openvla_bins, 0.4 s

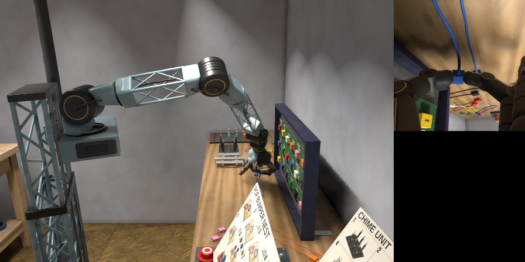R 346 224 1689, 21 75 63, -88 -14 45, 14, tips 0 -21 157, 30 107 171, 0 16 160, -30 108 170. Base. Camera 753, -5 -96 -28

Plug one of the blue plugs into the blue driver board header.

118 119 106 130 197 147 0 128 128 128 128 128 128 128 128 128 128 128 128 128 128 128
